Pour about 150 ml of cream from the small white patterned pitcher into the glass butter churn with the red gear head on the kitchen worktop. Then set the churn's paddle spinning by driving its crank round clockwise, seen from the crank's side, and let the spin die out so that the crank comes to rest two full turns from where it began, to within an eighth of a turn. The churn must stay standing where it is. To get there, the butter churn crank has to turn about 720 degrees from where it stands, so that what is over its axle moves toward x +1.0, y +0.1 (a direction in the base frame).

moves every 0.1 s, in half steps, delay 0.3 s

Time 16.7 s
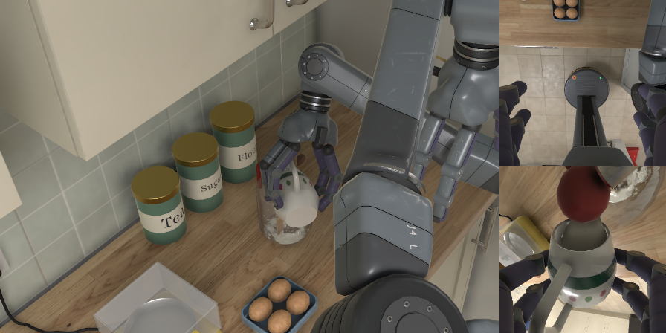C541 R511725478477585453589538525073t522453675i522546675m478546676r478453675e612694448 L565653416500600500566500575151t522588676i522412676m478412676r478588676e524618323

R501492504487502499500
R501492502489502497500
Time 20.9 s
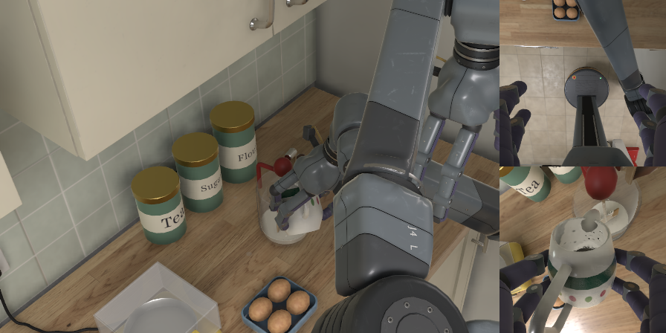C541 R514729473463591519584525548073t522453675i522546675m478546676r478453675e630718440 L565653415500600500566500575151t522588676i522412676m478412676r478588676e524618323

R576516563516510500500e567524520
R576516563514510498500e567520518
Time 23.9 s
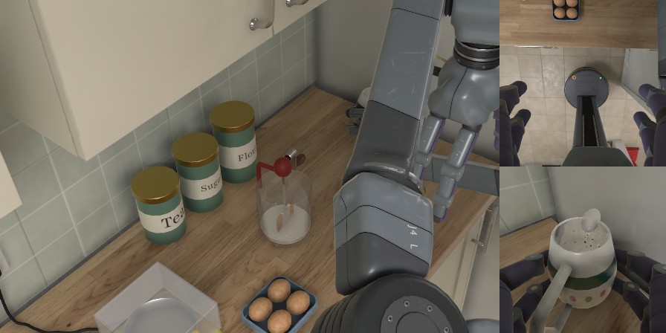C541 R565760585487550586599500515073t522453675i522546675m478546676r478453675e658720464 L565653416500600500566500575151t522588676i522412676m478412676r478588676e524618323

R499498498t500518497i500474495m500474495r500526495
Rt500506499i500491499m500491499r500509499
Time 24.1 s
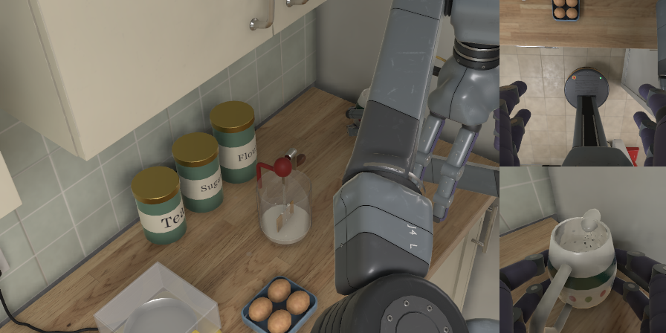C541 R565760585487550586599500515073t522453675i522546675m478546676r478453675e658721463 L565653416500600500566500575151t522588676i522412676m478412676r478588676e524618323

Rt500499500i500501500m500501500r500499500
Rt500498500i500502500m500502500r500498500
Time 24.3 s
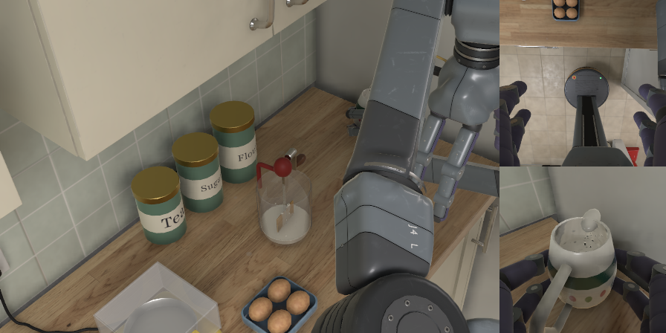C541 R565760585486550586599500516073t522453675i522546675m478546676r478453675e658721463 L565653416500600500566500575151t522588676i522412676m478412676r478588676e524618323

Rt500497500i500503500m500503500r500497500
Rt500496500i500504500m500503500r500497500
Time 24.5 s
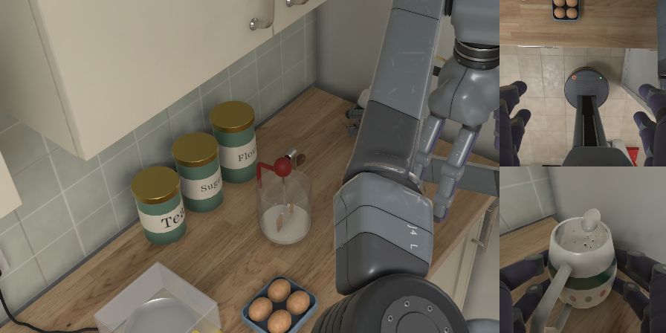C541 R565760585487550586599500516075t522452675i522546675m478547676r478452675e658721463 L565653416500600500566500575151t522588676i522412676m478412676r478588676e524618323

Rt500489500i500512500m500512500r500488500
Rt500488500i500513500m500515500r500487500
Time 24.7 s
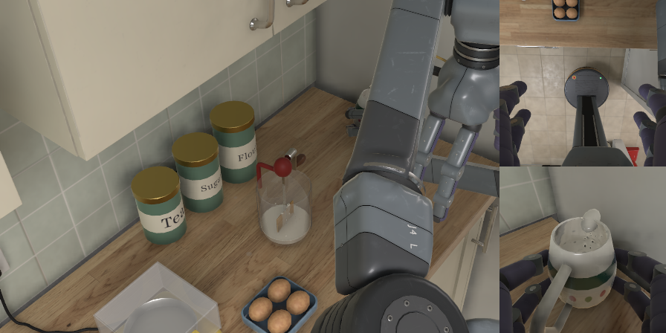C541 R565760585486550586599500516078t522451675i522548675m478548676r478450676e658721463 L565653416500600500566500575151t522588676i522412676m478412676r478588676e524618323

Rm500511500r500491500
Rm500504500
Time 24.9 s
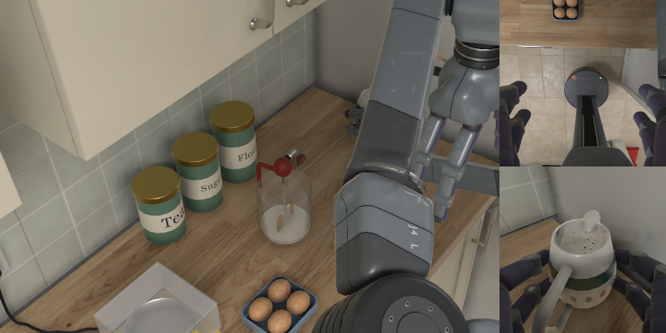C541 R565760585486550586599500516084t522448675i522551675m478551676r478448676e658721463 L565653416500600500566500575151t522588676i522412676m478412676r478588676e524618323

hold
hold
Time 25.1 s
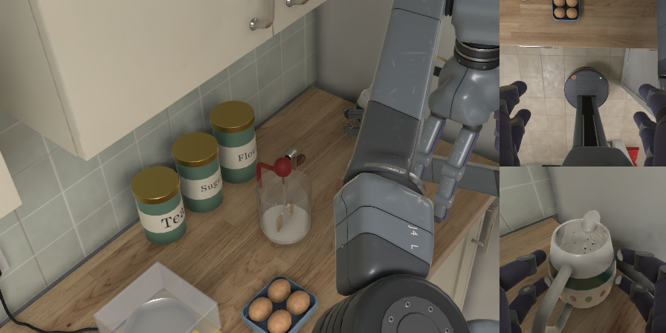C541 R565760585486550586599500516102t522439675i522560676m478561676r478439676e658721463 L565653416500600500566500575151t522588676i522412676m478412676r478588676e524618323

hold
hold
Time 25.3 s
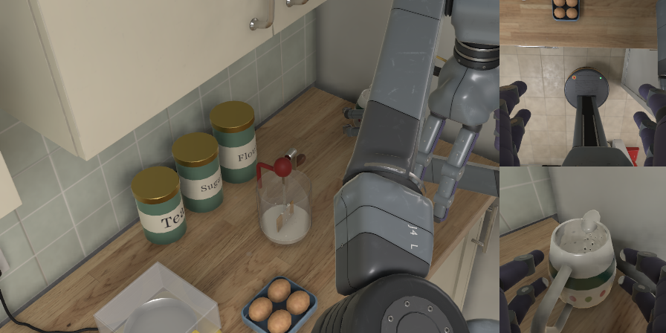C541 R565760585486550586599500516105t522437675i522562675m478563676r478438676e658721463 L565653416500600500566500575151t522588676i522412676m478412676r478588676e524618323

R501496496
R504472474
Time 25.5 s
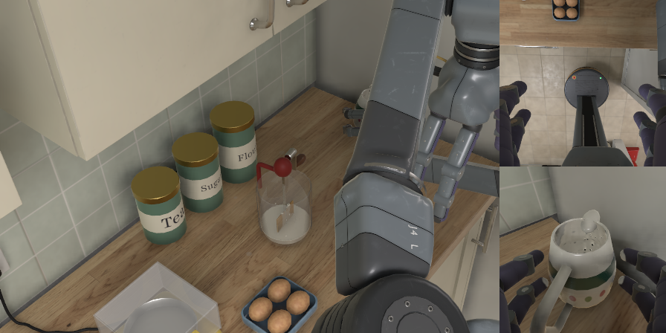C541 R565760585486550586599500516106t522437675i522562675m478563676r478438676e658721463 L565653416500600500566500575151t522588676i522412676m478412676r478588676e524618323

R506442451502498499500
R495420441507494496500
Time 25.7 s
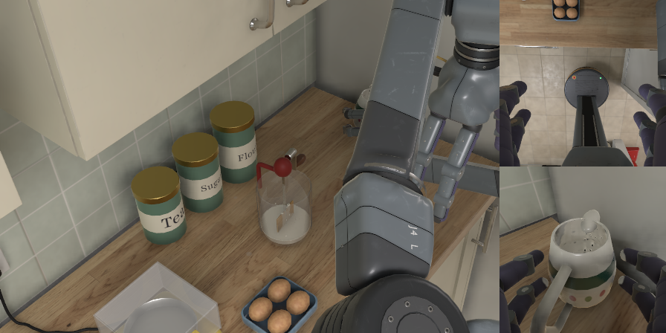C541 R565760585486550586599500516106t522437675i522562675m478563676r478438676e658721463 L565653416500600500566500575151t522588676i522412676m478412676r478588676e524618323

R478412448513486493500e526508497
R452414473520476489500e515492517
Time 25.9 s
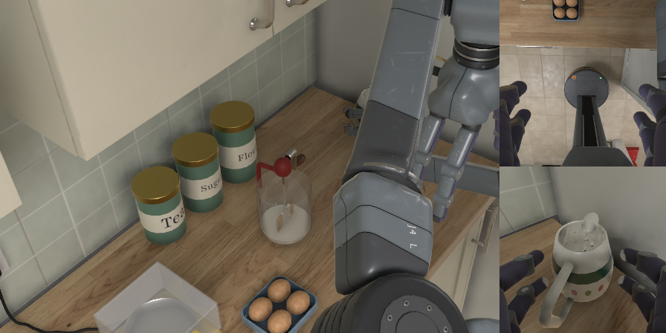C541 R565756581486550586599500516106t522437675i522562675m478563676r478438676e660722462 L565653416500600500566500575151t522588676i522412676m478412676r478588676e524618323

R432422499527468485500
R422428510531462484500
